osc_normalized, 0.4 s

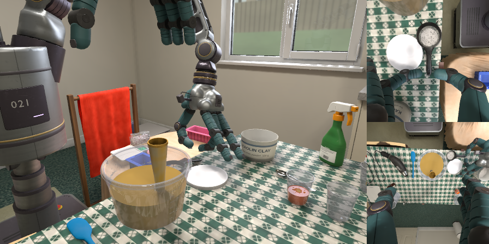R 751 64 1208, 0 0 -100, 0 100 0, 202, tips 0 -119 232, 37 116 235, 0 116 235, -37 116 235. L 643 374 817, 5 -28 -96, -100 4 -6, 31, tips 0 31 208, 37 -162 209, 0 -28 210, -37 -162 209. Camera 1170 -269 1195, -64 70 -31, 74 67 -2

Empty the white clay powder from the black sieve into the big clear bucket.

[0.000, 0.000, 0.000, 0.000, 0.000, 0.000, -1.00, 0.000, 0.000, 0.000, 0.000, 0.000, 0.000, 0.000, 0.000, 0.000, 0.000, 0.000, 0.000, 0.006, -0.001, -0.208, -0.003, -0.008, 0.012, 0.70, 0.000, 0.000, 0.000, 0.000, 0.000, 0.000, 0.000, 0.000, 0.000, 0.000, 0.000, 0.000]
